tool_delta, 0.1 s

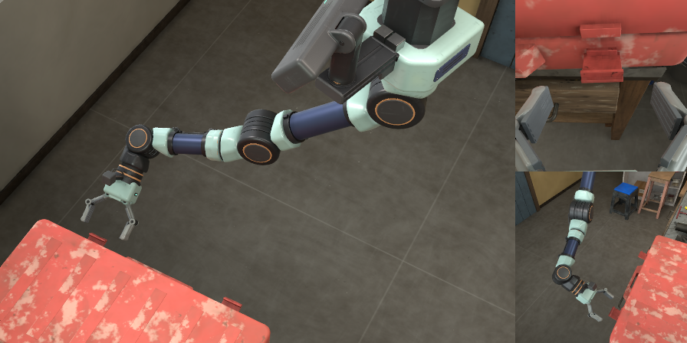R -328 1617 988, -39 47 -79, -89 0 45, 96. Base. Camera 1667, 2 81 59, 100 -2 0

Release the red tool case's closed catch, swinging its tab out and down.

R492499460500500500500 B500500500
